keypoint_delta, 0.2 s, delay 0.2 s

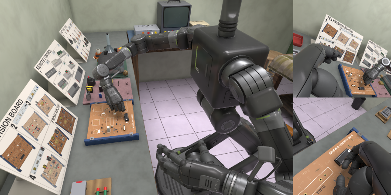R -139 644 765, 16 98 10, 48 1 -88, 6, tips 18 32 106, 18 62 107, 6 44 74, -10 40 66, -21 39 59. L 90 404 323, -23 27 94, 97 7 22, 96, tips 15 12 123, 21 -106 124, 4 -106 125, -13 -107 122, -28 -104 102. Base. Camera 685, 0 60 80, 100 1 0

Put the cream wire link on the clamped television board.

R486499570517501472489501475t500500500i500500500m500500500r500500500l500500500 L500500501501500499501500499t500500500i500500500m500500500 B500500500
